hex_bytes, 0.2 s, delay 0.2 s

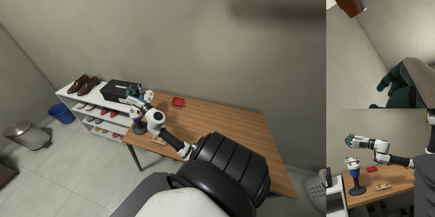R -148 341 489, -9 -40 91, -100 6 -7, 13, tips 15 27 124, 15 67 125, 6 43 74, -10 40 66, -22 39 60. Base. Head -47 45. Camera 687, 1 72 70, 100 -1 0

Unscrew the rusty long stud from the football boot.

86674D8509F59D99D3DC1800800800800800800800800800800800800800800800800800800800800
